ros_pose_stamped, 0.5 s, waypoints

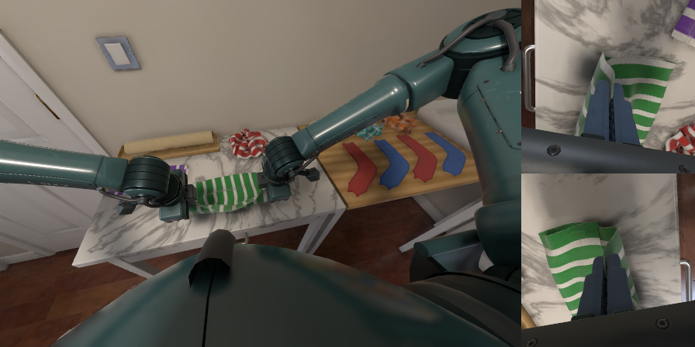R 400 -106 930, 32 0 -95, -95 0 -32, 2. L 397 132 931, 33 -1 -94, 94 0 33, 2. Base. Head -11 49. Camera 106 -15 1354, 65 -13 -75, -20 -98 0
right_pose: {position: {x: 0.4003, y: -0.1063, z: 0.9301}, orientation: {x: -0.698, y: 0.697, z: -0.114, w: 0.115}}
right_gripper: {position: 0.0020}
left_pose: {position: {x: 0.3968, y: 0.1315, z: 0.9313}, orientation: {x: 0.697, y: 0.697, z: 0.117, w: 0.123}}
left_gripper: {position: 0.0020}
base: {forward: 0.0000, left: 0.0000, turn_left: 0.000}
head: {pan: -0.200, tilt: 0.850}

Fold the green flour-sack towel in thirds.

right_pose: {position: {x: 0.4454, y: -0.1049, z: 0.9357}, orientation: {x: -0.706, y: 0.706, z: -0.043, w: 0.044}}
right_gripper: {position: 0.0035}
left_pose: {position: {x: 0.4417, y: 0.1314, z: 0.9363}, orientation: {x: 0.705, y: 0.706, z: 0.045, w: 0.051}}
left_gripper: {position: 0.0035}
base: {forward: 0.0000, left: -0.0001, turn_left: 0.000}
